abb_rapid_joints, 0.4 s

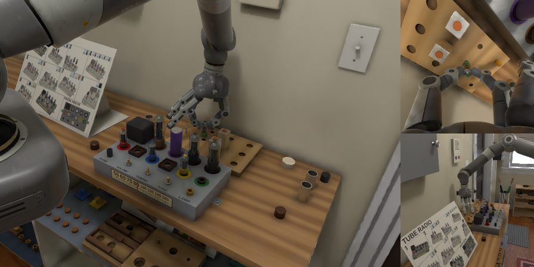R joints 0 66 30 73 -49 60 -126, 683 218 81, -4 3 -100, -83 56 5, 14, tips 0 -19 175, 30 113 166, 0 18 177, -30 113 166. Torso joints 885. Base. Camera 53 -463 610, 57 63 -52, 77 -63 7
MoveAbsJ [-0.5,66.1,30.3,72.6,-49.0,60.3,-125.8], vmax, fine, tool0;
g_MoveTo 14.0;
Set_thumb [0.0,-19.2,175.1];
Set_index [30.3,113.1,166.0];
Set_middle [0.0,18.2,177.1];
Set_ring [-30.3,113.4,165.6];
Set_torso [884.7];
Set_base [0.0,0.0,0.0];

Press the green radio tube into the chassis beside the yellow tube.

MoveAbsJ [5.3,54.0,31.6,84.8,-44.6,58.4,-117.4], vmax, fine, tool0;
g_MoveTo 0.5;
Set_thumb [0.0,-3.5,169.1];
Set_index [30.3,100.1,174.2];
Set_middle [0.0,-6.0,167.0];
Set_ring [-30.3,100.3,173.7];
